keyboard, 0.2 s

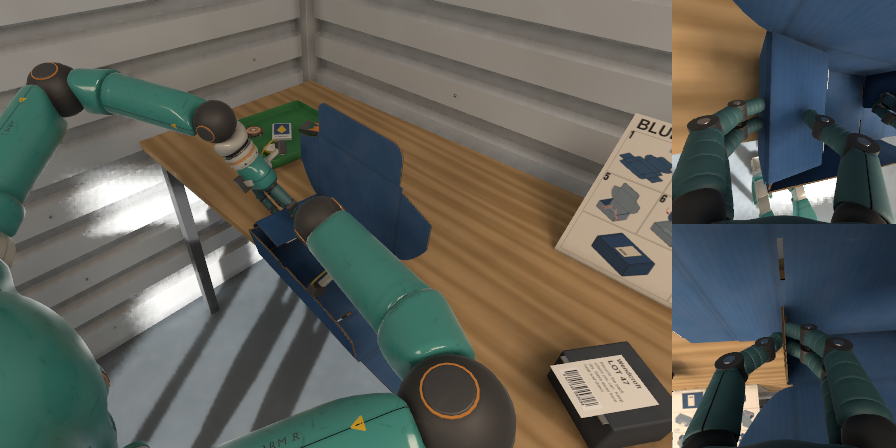R 64 575 496, 36 89 29, -61 -2 79, 0, tips 0 -7 145, 12 7 146, -12 7 146. L -94 541 659, 48 88 2, 58 -30 -76, 41, tips 0 29 144, 12 -28 145, -12 -30 146. Base. Camera 1424, 0 65 76, 100 0 0

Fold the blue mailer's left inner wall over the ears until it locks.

L> d2 f2 s2 i5 j2 z5 thumb 0 8 2 index 0 -6 1 middle 0 -6 2
